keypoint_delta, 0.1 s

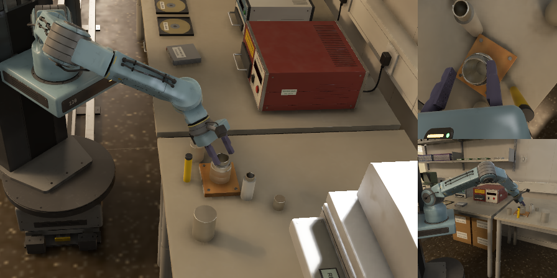R 108 1034 1101, 49 77 -41, -64 0 -77, 51. Base. Camera 1130, 5 66 75, 100 -8 0

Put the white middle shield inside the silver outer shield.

R499499498500500501500500501 B500500500
